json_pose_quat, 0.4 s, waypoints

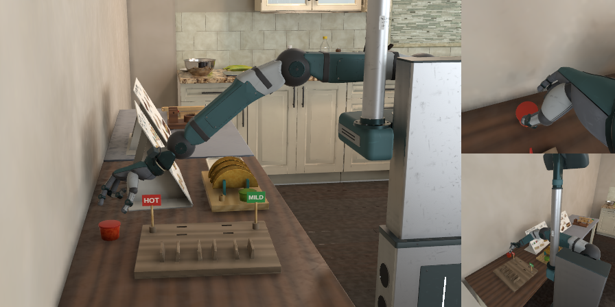R 66 818 86, -44 43 -79, 65 76 6, 45, tips 15 5 124, 15 88 126, 6 43 74. Base. Camera -1429 691 597, 96 -12 -25, -12 -99 -1
{"arm": {"position": [0.066, 0.818, 0.086], "rotation": [0.295, -0.319, -0.890, -0.137], "gripper": 0.045, "thumb": [0.015, 0.005, 0.124], "index": [0.015, 0.088, 0.126], "middle": [0.006, 0.043, 0.074]}, "base": [0.000, 0.000, 0.000]}

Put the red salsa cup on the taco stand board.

{"arm": {"position": [0.053, 0.826, 0.074], "rotation": [0.333, -0.347, -0.867, -0.133], "gripper": 0.046, "middle": [0.006, 0.043, 0.073]}}
